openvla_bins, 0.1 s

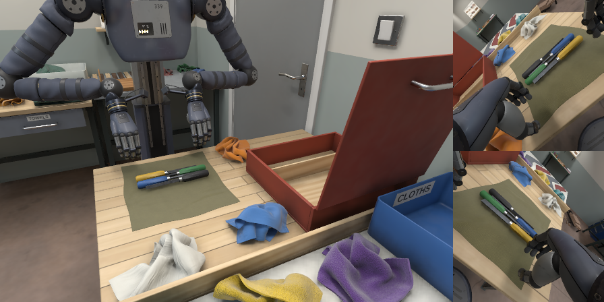R -314 4 938, 0 90 44, 54 37 -76, 33, tips 15 23 124, 21 71 125, 4 72 125, -13 72 122, -27 74 109. L -116 -43 1029, 0 90 44, -27 -42 87, 45, tips 15 -17 124, 21 -77 125, 4 -77 125, -12 -77 122, -27 -79 109. Base. Camera 1304, 1 -89 -46

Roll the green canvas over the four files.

126 133 133 127 128 127 90 128 128 128 128 128 128 128 128 128 128 128 128 128 128 128 125 135 130 128 128 128 120 128 128 128 128 128 128 128 128 128 128 128 128 128 128 128 128 128 128
